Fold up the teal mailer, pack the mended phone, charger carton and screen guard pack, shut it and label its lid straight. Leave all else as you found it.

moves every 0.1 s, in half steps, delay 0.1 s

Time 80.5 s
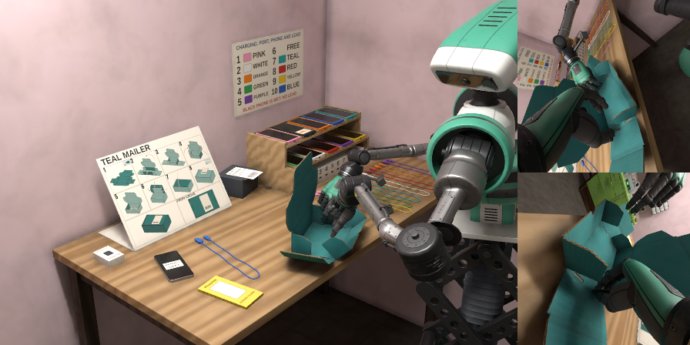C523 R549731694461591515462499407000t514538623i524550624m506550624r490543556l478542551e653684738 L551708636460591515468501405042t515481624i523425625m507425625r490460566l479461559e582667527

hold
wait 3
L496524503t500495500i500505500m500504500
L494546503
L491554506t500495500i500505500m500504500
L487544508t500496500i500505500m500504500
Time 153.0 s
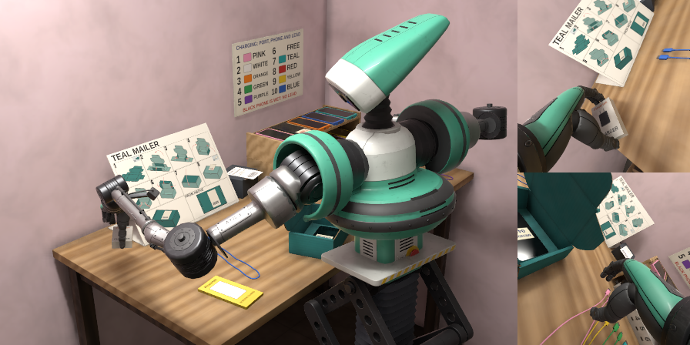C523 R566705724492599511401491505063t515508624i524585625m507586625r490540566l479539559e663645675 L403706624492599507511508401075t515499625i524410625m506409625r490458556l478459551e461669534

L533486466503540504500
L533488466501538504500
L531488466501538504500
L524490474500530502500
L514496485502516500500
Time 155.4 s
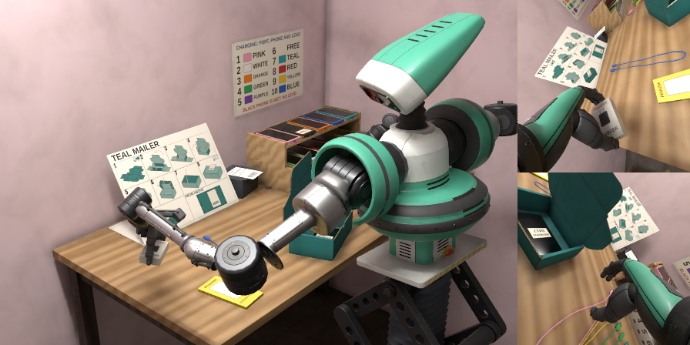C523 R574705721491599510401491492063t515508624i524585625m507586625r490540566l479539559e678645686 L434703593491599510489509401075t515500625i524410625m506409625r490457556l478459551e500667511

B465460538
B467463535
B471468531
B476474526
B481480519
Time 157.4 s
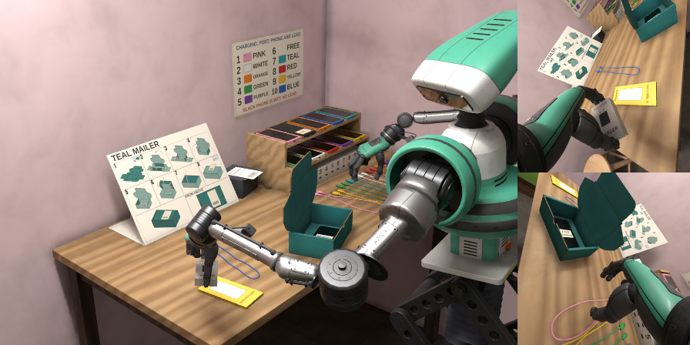C523 R583705719489599509403491477063t515508624i524585625m507586625r490540566l479539559e690645698 L469703575489599507509508401075t515500625i524410625m506409625r490457556l478459551e541667498

L598500574502472498500
L598502574502472498500
L596504573501472496500
L594504573501472496500
L593504571501470496500e497532521
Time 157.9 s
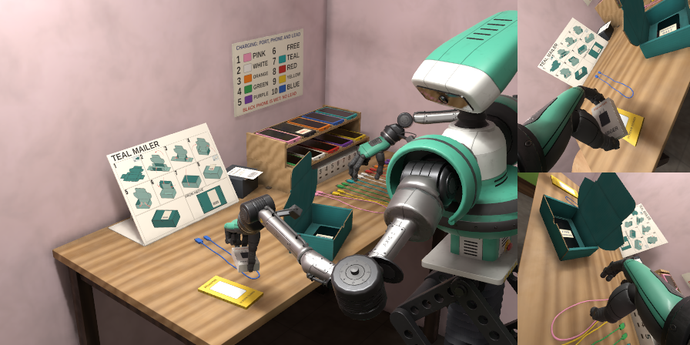C523 R583705719489599509403491477063t515508624i524585625m507586625r490540566l479539559e690645698 L493704592490599505533508406075t515500625i524410625m506409625r490457556l478459551e545668495

L595502571501470496500e496550537
L596502573501470496500e495566556
L594502573502472498500
L594504573502470498500
L590504576500470498500
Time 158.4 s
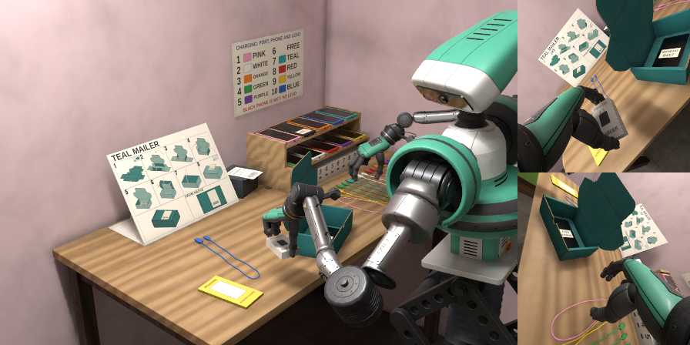C523 R583705719489599509403491477063t515508624i524585625m507586625r490540566l479539559e690645698 L516705610492600504556508418075t516500625i524410625m506409625r490457556l478459551e544684509

L585502583500470498500
L576504590500470498500
L569504596501470496500
L560504601501472496500
L553504607500472498500
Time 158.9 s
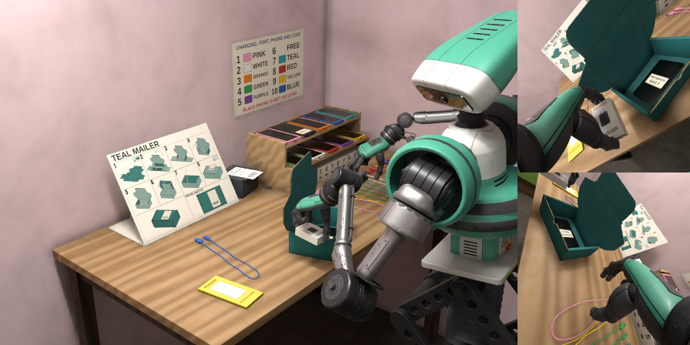C523 R583705719489599509403491477063t515508624i524585625m507586625r490540566l479539559e690645698 L536705632495600503576506435075t516500625i524410625m506409625r490457556l478459551e548699543

L547504610500472498500t500482500
L545504610500472498500
L543504610502472498500e537484623
L540504603502472498500e529470611
L526502567502482500500e514474571
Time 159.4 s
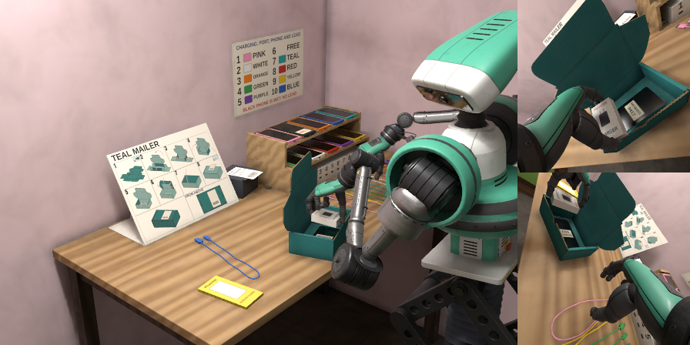C523 R583705719489599509403491477063t515508624i524585625m507586625r490540566l479539559e690645698 L548706660497600501590504456075t515500625i524410625m506409625r490457556l478459551e557697575

L509500527
hold
hold
hold
hold
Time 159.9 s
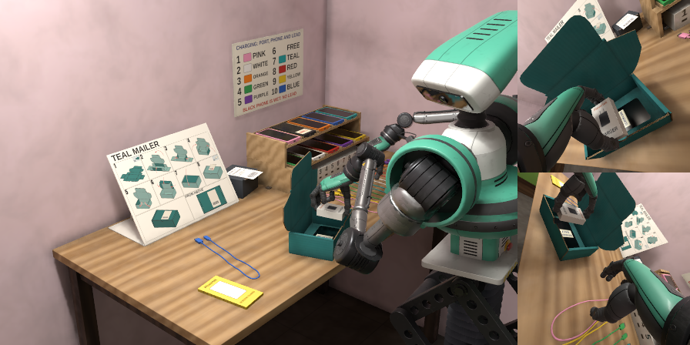C523 R583705719489599509403491477063t515508624i524585625m507586625r490540566l479539559e690645698 L550707665496600501592504461075t515500625i524410625m506409625r490457556l478459551e557696579

L485526505500498498500
L471552507
L470568505500498498500
L482566503499498496500
L492566501
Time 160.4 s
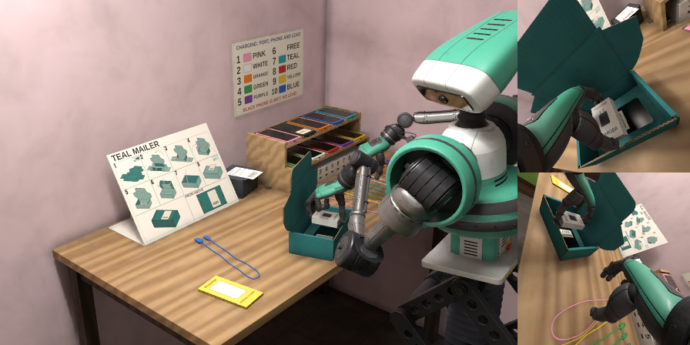C523 R583705719489599509403491477063t515508624i524585625m507586625r490540566l479539559e690645698 L546717667498600501592502462075t515500625i524410625m506409625r490457556l478459551e558698576

L496562501499500496500
L498550498
L500536498t502482501m499507500
L500518498500500500500
L500512498
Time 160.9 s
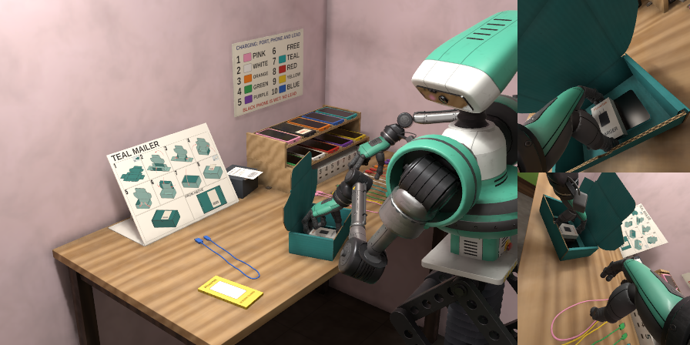C523 R583705719489599509403491477063t515508624i524585625m507586625r490540566l479539559e690645698 L545728667500600501593500462075t515500625i523410625m506409625r490457556l478459551e559700573

hold
hold
Lt501490501i500506500m500503500
Lt501500500i500499500m501500500
Lt500501500m500499500
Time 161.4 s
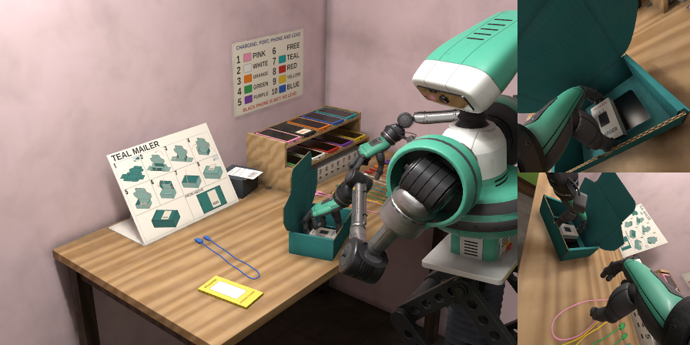C523 R584705718489599509403491477063t515508624i524585625m507586625r490540566l479539559e690645698 L545728667500600501593500462076t515501625i524410625m506409625r490457556l478459551e559700573

Lt500501500i500498500m500498500
Lt500502500i500498500m500498500
Lt500503500i500497500m500497500
Lt500506500i500493500m500493500r500501504l500501502
Lt500507499m500494500l501502505
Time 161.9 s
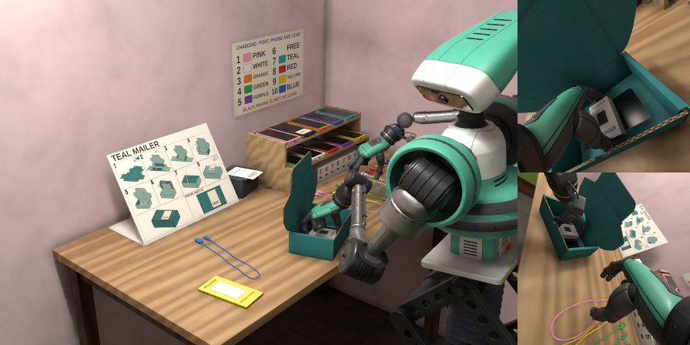C523 R583705719489599509403491477063t515508624i524585625m507586625r490540566l479539559e690645698 L545730667500600500593500462084t515503625i524405625m506404625r490458557l478459552e559700573

Lt500507498r500502507l500501504
Lt500507498
L502488500r500499503l500500502
L502472500t501508497r500500502e491492508
L504448499500500502500t501508497m501498499r500500502e488488512
